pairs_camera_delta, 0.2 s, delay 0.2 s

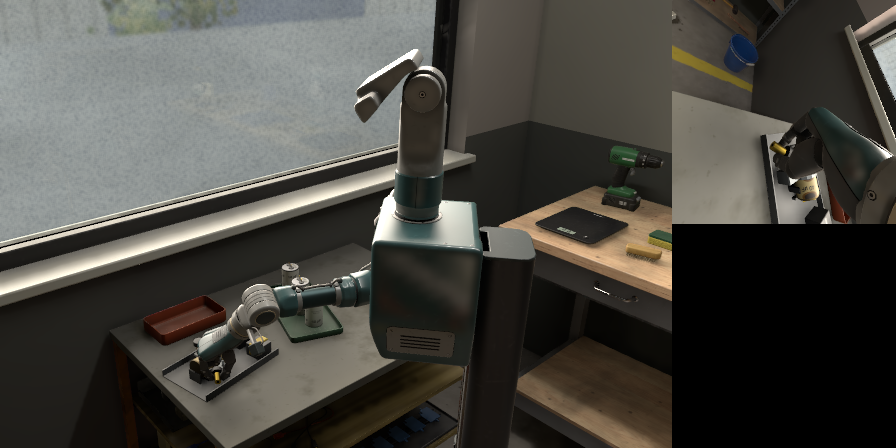R -274 348 1509, -6 79 60, -98 7 -19, 3, tips 15 34 124, 16 58 126, 6 44 65, -10 42 58, -22 41 52. Base. Camera 1800, 1 -92 -39

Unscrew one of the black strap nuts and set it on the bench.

position x=+47 y=+12 z=-20 rotation rx=+0.0 ry=+20.9 rz=+9.2 grip=-3 thumb thumb_x=+1 thumb_y=+12 thumb_z=-3 index index_x=+2 index_y=-12 index_z=-4 middle middle_x=+0 middle_y=+1 middle_z=-2 ring ring_x=+0 ring_y=+1 ring_z=-1 little little_x=+0 little_y=+0 little_z=+0 | base forward=+0 left=+0 turn_left=+0.0
